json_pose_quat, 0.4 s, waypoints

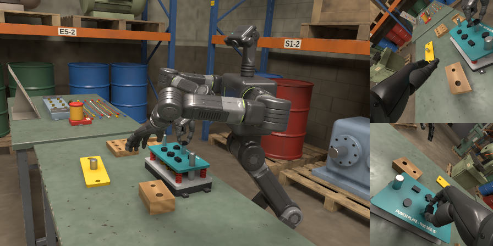R 301 132 160, 0 0 -100, 94 34 0, 9, tips 15 30 124, 16 63 125, 7 45 63, -10 43 56, -22 41 51. L 460 430 217, 0 0 -100, -50 87 0, 23, tips 69 -88 86, 31 -122 114, 6 -130 121, -20 -123 115, -44 -104 100. Base. Camera 531 1344 589, -18 -95 -27, -98 17 5
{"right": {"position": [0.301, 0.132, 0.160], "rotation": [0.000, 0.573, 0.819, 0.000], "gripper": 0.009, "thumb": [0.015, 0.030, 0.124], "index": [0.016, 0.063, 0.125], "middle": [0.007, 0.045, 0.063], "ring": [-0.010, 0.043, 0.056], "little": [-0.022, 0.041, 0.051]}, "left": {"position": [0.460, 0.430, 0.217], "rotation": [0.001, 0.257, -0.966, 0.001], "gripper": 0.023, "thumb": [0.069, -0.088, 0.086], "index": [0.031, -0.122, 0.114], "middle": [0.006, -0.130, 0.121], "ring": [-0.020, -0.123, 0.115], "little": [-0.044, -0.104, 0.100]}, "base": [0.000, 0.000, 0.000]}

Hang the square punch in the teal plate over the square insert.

{"right": {"position": [0.301, 0.133, 0.150], "rotation": [0.001, 0.574, 0.819, 0.000], "gripper": 0.000, "thumb": [0.016, 0.043, 0.120], "index": [0.017, 0.050, 0.121], "middle": [0.007, 0.044, 0.063], "little": [-0.021, 0.041, 0.052]}, "left": {"thumb": [0.069, -0.088, 0.087], "index": [0.031, -0.122, 0.115], "little": [-0.044, -0.103, 0.100]}}
